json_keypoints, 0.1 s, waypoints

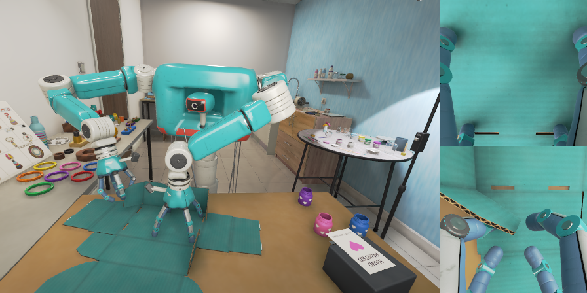R 418 -184 57, 13 32 -94, 74 -66 -12, 37, tips 0 -25 124, 25 0 123, 0 25 123, -25 0 123. L 451 18 12, 1 -1 -100, -70 -72 0, 126, tips 0 74 123, 72 0 123, 0 -74 123, -75 0 122. Base. Camera 919 182 425, -94 -11 -32, -14 99 6
{"right": {"points": [402.7, -222.3, 169.9, 396.9, -164.9, 60.9, 439.1, -202.6, 53.7], "thumb": [0.0, -25.5, 123.6], "index": [24.9, 0.0, 123.1], "middle": [0.0, 24.9, 123.1], "ring": [-24.7, 0.0, 122.8]}, "left": {"points": [450.4, 18.7, 131.8, 400.2, -34.4, 11.9, 502.2, 70.1, 11.8], "thumb": [0.0, 73.6, 122.7], "index": [72.3, 0.0, 123.5], "middle": [0.0, -73.8, 122.7], "ring": [-74.9, 0.0, 122.0]}, "base": [0.0, 0.0, 0.000]}

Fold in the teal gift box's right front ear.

{"right": {"points": [403.5, -180.4, 175.4, 392.0, -119.0, 69.1, 433.8, -155.2, 58.6], "thumb": [0.0, -24.9, 123.4], "index": [25.5, 0.0, 123.0], "middle": [0.0, 25.3, 123.2], "ring": [-25.0, 0.0, 122.9]}, "left": {"points": [450.2, 19.1, 115.5, 401.1, -30.8, -4.2, 498.5, 68.5, -4.8], "thumb": [0.0, 71.5, 123.8], "index": [71.6, 0.0, 123.9], "middle": [0.0, -72.2, 123.6], "ring": [-67.5, 0.0, 125.0]}, "base": [0.1, 0.1, -0.001]}
